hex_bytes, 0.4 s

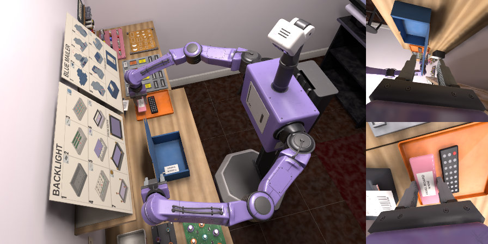R -315 1130 947, 0 100 0, 98 0 20, 47. L -167 933 381, -17 64 75, -97 0 -22, 50. Base. Camera 1184, -5 82 57, 100 6 0

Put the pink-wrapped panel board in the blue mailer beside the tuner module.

4E6A505FE8007F5E009AF80080080080080080078B800800800
